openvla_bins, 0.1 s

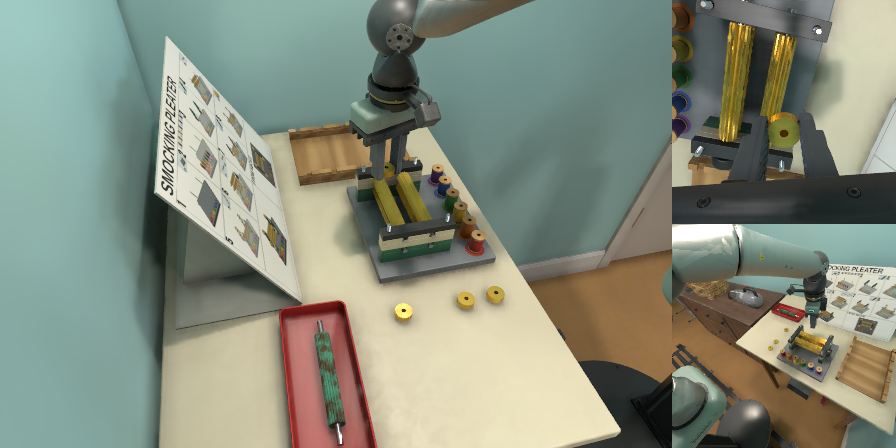R 79 -88 743, 1 71 71, -87 36 -34, 23. Camera 612, -1 -71 -71

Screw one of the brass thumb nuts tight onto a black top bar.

123 118 137 128 109 109 0
